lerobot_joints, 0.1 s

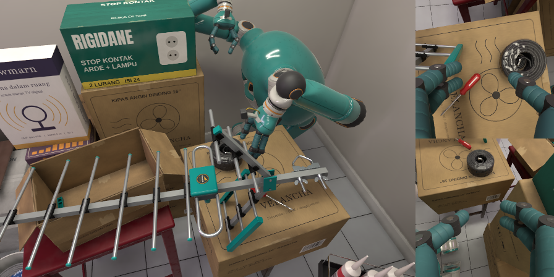R joints 131 39 -27 123 96 -92 127, 309 84 307, 21 70 -68, 98 -17 13, 39, tips 0 -29 145, 12 27 146, -12 27 147. L joints 117 134 -57 97 -63 99 -96, 366 541 245, 37 -7 -92, -15 -99 2, 59, tips 0 39 145, 12 -37 146, -12 -37 146. Torso joints 316. Camera 611 1053 865, -16 -66 -73, -97 24 0
{"right_j1.pos": 130.9, "right_j2.pos": 39.2, "right_j3.pos": -27.0, "right_j4.pos": 123.3, "right_j5.pos": 96.4, "right_j6.pos": -92.4, "right_j7.pos": 126.9, "right_grip.pos": 31, "right_thumb_x.pos": 0.0, "right_thumb_y.pos": -29.0, "right_thumb_z.pos": 145.2, "right_index_x.pos": 11.5, "right_index_y.pos": 27.4, "right_index_z.pos": 146.3, "right_middle_x.pos": -11.5, "right_middle_y.pos": 27.2, "right_middle_z.pos": 146.7, "left_j1.pos": 117.3, "left_j2.pos": 133.7, "left_j3.pos": -56.6, "left_j4.pos": 97.1, "left_j5.pos": -62.9, "left_j6.pos": 98.8, "left_j7.pos": -96.4, "left_grip.pos": 47, "left_thumb_x.pos": 0.0, "left_thumb_y.pos": 39.4, "left_thumb_z.pos": 145.0, "left_index_x.pos": 11.5, "left_index_y.pos": -37.0, "left_index_z.pos": 146.2, "left_middle_x.pos": -11.5, "left_middle_y.pos": -36.8, "left_middle_z.pos": 146.2, "t1.pos": 315.5}

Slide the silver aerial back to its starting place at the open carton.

{"right_j1.pos": 131.0, "right_j2.pos": 39.2, "right_j3.pos": -27.0, "right_j4.pos": 123.3, "right_j5.pos": 96.4, "right_j6.pos": -92.5, "right_j7.pos": 126.9, "right_grip.pos": 31, "right_thumb_x.pos": 0.0, "right_thumb_y.pos": -29.2, "right_thumb_z.pos": 145.1, "right_index_x.pos": 11.5, "right_index_y.pos": 27.6, "right_index_z.pos": 146.3, "right_middle_x.pos": -11.5, "right_middle_y.pos": 27.5, "right_middle_z.pos": 146.7, "left_j1.pos": 117.8, "left_j2.pos": 134.6, "left_j3.pos": -53.4, "left_j4.pos": 89.4, "left_j5.pos": -64.2, "left_j6.pos": 99.6, "left_j7.pos": -99.8, "left_grip.pos": 47, "left_thumb_x.pos": 0.0, "left_thumb_y.pos": 39.1, "left_thumb_z.pos": 145.0, "left_index_x.pos": 11.5, "left_index_y.pos": -36.7, "left_index_z.pos": 146.2, "left_middle_x.pos": -11.5, "left_middle_y.pos": -37.1, "left_middle_z.pos": 146.2, "t1.pos": 315.5}
